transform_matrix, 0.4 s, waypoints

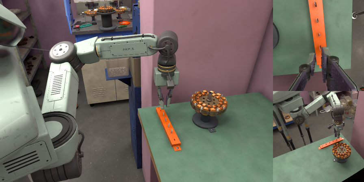R 656 99 74, 1 0 -100, -89 46 -1, 12. Camera 226 -415 557, 43 73 -54, 85 -52 -3
matrix: -0.458 -0.889 0.008 0.656 -0.889 0.458 0.000 0.099 -0.003 -0.007 -1.000 0.074; gripper: 0.012

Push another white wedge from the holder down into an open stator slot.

matrix: -0.354 -0.935 -0.001 0.651 -0.935 0.354 -0.003 0.100 0.003 -0.001 -1.000 0.044
